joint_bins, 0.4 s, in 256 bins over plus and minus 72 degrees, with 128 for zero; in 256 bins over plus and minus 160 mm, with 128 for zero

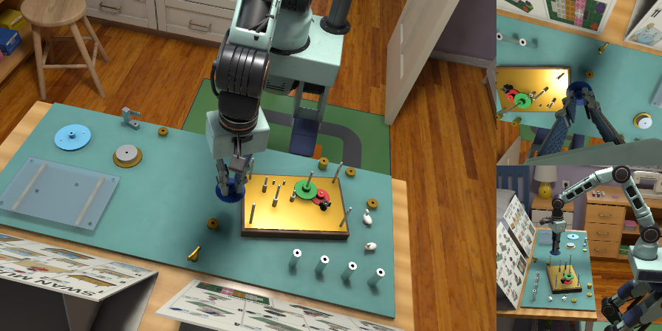R joints 5 29 3 98 -2 54 -29, 537 -19 133, 0 0 -100, 48 -88 1, 16. Torso joints 279. Base. Camera 980 57 772, -61 -7 -79, -22 97 9

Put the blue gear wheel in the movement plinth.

109 115 125 135 131 133 177 1 128 128 128 128
